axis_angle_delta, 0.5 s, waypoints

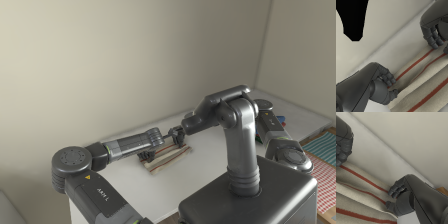R 574 -158 17, 1 0 -100, 100 -7 1, 14, tips 15 33 125, 21 61 126, 4 61 125, -13 62 122, -28 64 109. L 571 13 20, 2 1 -100, -100 8 -2, 14, tips 15 -32 124, 21 -62 125, 4 -61 125, -12 -62 122, -28 -64 109. Base. Camera -58 285 675, 73 -45 -51, -55 -84 -5

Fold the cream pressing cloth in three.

right position: -0.1 0.0 -0.2; gripper: 1.5; thumb: 0.0 0.0 0.0; index: 0.0 0.0 0.0; middle: 0.0 0.0 0.0; ring: 0.0 0.0 0.0; little: 0.0 0.0 0.0
left position: 0.0 0.0 -0.2; gripper: 1.4; thumb: 0.0 0.0 0.0; index: 0.0 0.1 0.0; middle: 0.0 0.0 0.0; ring: 0.0 0.0 0.0; little: 0.0 0.0 0.0
base: 0.0 0.0 0.0
